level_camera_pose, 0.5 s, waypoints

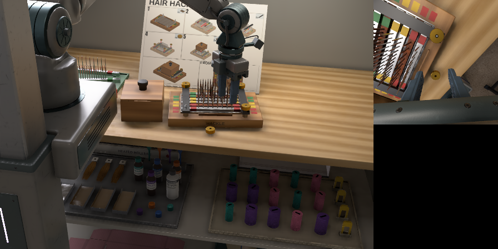R 127 605 1236, 0 100 0, 53 0 -85, 44. Base. Camera 716, 1 49 87, 100 -2 0
R532651559500600500553500415044 B500500500

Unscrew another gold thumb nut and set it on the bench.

R546650567500600500511500401044
